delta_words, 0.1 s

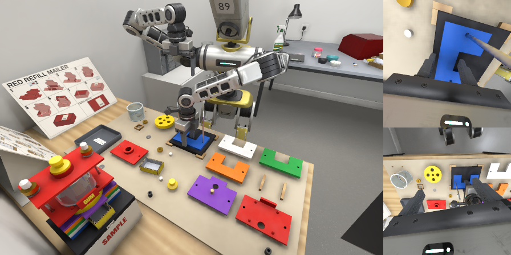R -61 286 749, 0 100 0, 94 0 -33, 110. L -31 531 587, -1 100 1, 52 0 86, 52. Base. Camera 1398, -2 62 78, 100 3 0

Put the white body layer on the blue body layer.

R right 0 L up 43 tipaway 0 B500500500
